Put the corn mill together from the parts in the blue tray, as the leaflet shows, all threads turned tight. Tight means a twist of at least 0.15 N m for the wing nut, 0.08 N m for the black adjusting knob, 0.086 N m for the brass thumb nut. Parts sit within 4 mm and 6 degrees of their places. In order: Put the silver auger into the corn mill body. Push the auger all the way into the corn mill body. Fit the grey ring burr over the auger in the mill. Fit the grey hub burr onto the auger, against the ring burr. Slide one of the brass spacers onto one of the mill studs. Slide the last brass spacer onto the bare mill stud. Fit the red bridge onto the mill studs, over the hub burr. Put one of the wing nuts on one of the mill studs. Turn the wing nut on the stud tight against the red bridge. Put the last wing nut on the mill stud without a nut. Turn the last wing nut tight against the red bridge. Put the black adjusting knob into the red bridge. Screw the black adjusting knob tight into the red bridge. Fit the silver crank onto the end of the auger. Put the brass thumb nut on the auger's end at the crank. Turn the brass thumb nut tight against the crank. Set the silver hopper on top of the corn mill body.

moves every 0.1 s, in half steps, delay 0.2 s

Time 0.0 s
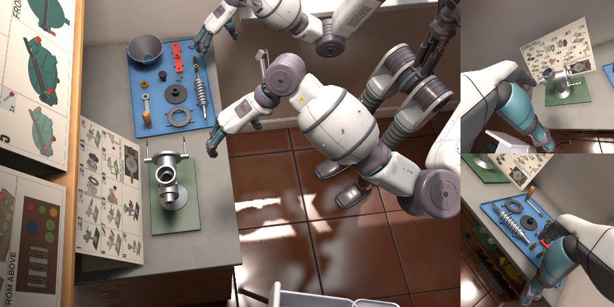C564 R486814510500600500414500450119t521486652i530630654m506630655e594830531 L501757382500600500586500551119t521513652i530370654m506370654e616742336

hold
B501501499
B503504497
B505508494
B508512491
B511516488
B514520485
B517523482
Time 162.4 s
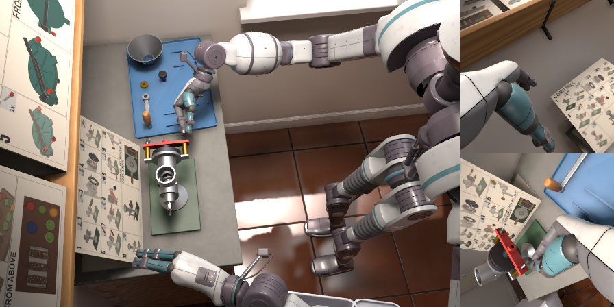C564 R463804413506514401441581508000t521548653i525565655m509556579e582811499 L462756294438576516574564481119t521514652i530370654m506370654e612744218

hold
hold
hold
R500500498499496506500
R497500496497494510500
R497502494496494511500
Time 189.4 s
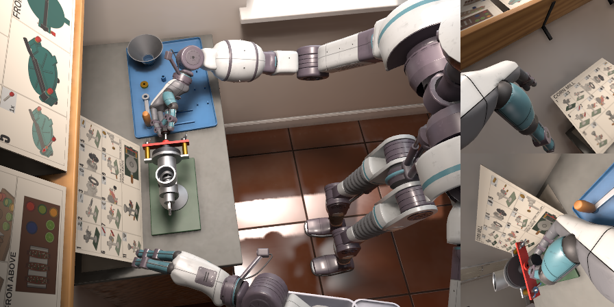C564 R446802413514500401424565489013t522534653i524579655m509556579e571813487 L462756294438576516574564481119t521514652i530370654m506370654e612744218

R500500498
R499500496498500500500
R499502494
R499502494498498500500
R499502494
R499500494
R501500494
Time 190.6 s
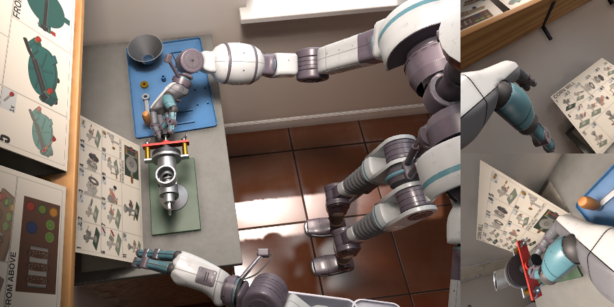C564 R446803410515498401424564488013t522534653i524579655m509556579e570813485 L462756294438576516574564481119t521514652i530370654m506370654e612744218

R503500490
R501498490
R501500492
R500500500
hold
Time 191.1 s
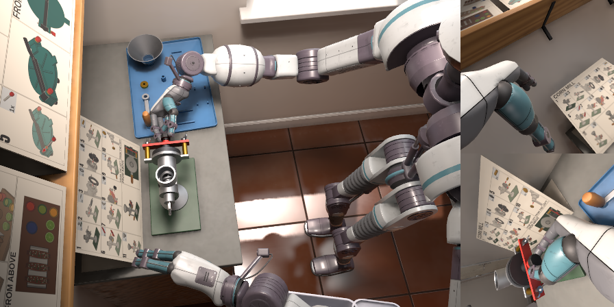C564 R447803407515499401424564488013t522534653i524579655m509556579e570814484 L462756294438576516574564481119t521514652i530370654m506370654e612744218

hold
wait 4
R500500498501500490500
R500500498502500475500
R502500498503500465500
R502500498504500461500
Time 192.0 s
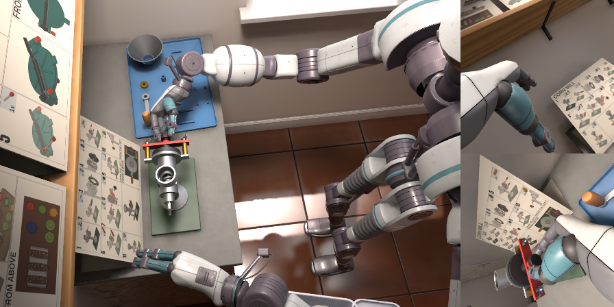C564 R447803407514498401430570488013t522534653i524579655m509556579e569812485 L462756294438576516574564481119t521514652i530370654m506370654e612744218

R501500496504500461500
R499500496505498463500
R500500498504498471500
hold
hold
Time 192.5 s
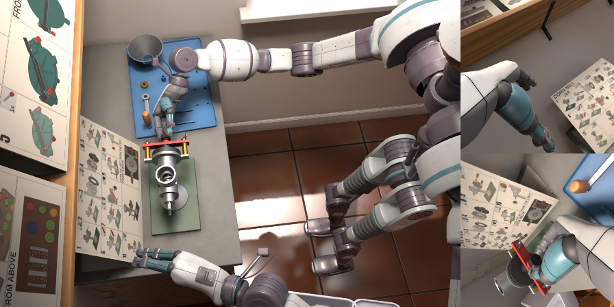C564 R447803407514497401456589491013t522534653i524579655m509556579e562807488 L462756294438576516574564481119t521514652i530370654m506370654e612744218

hold
R500500498500500500500
R500500500
R498500502
R499500504
R499500506
hold
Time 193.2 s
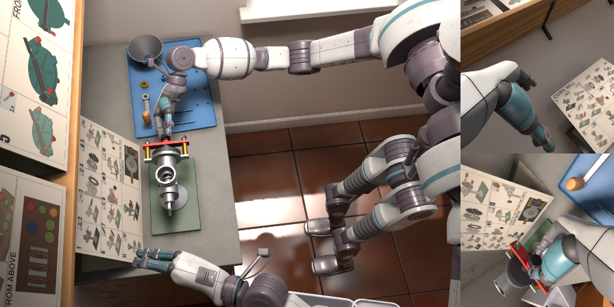C564 R447803407514498401457590492013t522533653i524579655m509556579e562807488 L462756294438576516574564481119t521514652i530370654m506370654e612744218

hold
R500500502
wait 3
Rt502515497i502486496
Rt501506499i501494499
Rt500499500i500501500
hold
hold
Rt500499500i500500499
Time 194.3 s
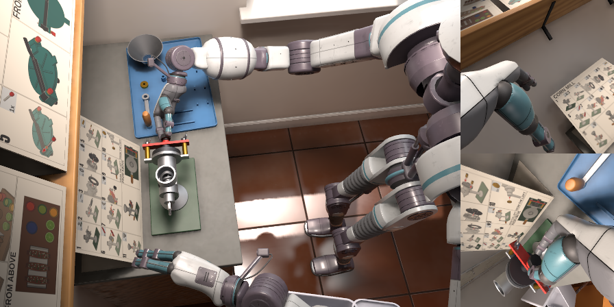C564 R447803408514498401457590492016t522531653i524581655m509556579e562807489 L462756294438576516574564481119t521514652i530370654m506370654e612744218

R500500500t500498500i500502500
Rt500496500i499504500
Rt500498500i499503500
Ri499503500m500499506
R500498500t499501500m500498509
R492480497502500500500m500498509
R485458494506502501500i500501500m499500507
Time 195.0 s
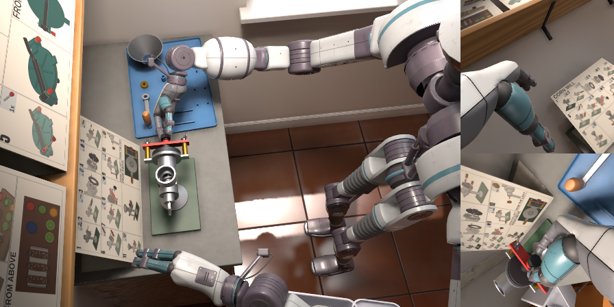C564 R447803408514497401457590492021t522529653i523585655m509555584e562807488 L462756294438576516574564481119t521514652i530370654m506370654e612744218

R516472498m500499504
R561512505m500500503
R551550505i500494499
R502558498i500491499
R444536492i500498500
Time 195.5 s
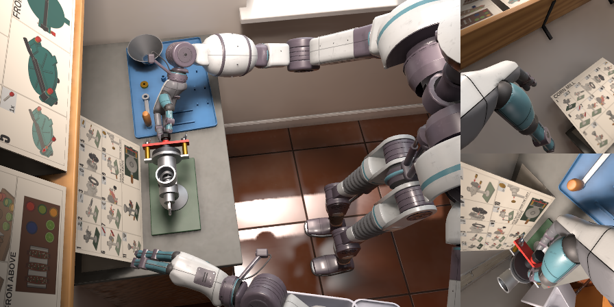C564 R452802408512501401456590495021t521529653i523588655m509554592e567808492 L462756294438577516574564481119t521514652i530370654m506370654e611744218

R415500488
R444454492
R502442498t509512499
R560466507
R587502514t501501500
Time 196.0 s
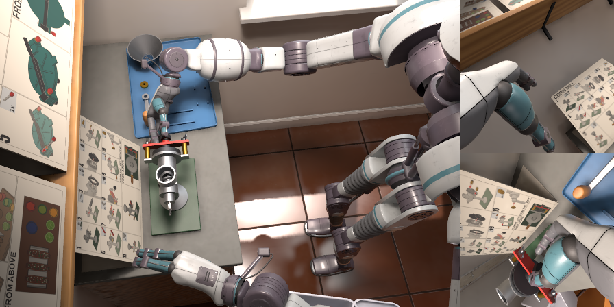C564 R442800406513500401457590494020t521529653i523586655m509554592e557804487 L461757294438577516574564481119t521514652i530370654m506370654e612744218

R556546508
R498560498i500491499
R440538489t499500500
R415500486i499500500
R446452492
